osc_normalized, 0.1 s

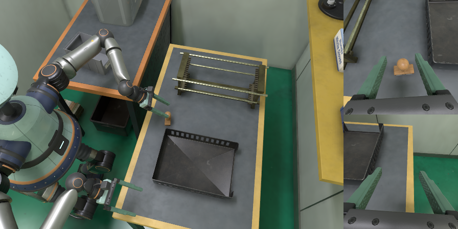R 509 -147 914, 83 5 -55, 2 -100 -6, 80. L 515 302 865, 75 12 -65, 15 -99 0, 60. Camera 693 -329 1886, -12 51 -85, 97 23 0

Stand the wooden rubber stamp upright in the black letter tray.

[0.000, 0.000, 0.000, 0.000, 0.000, 0.000, -0.99, 0.011, -0.004, -0.042, 0.000, 0.000, 0.000, -0.50]
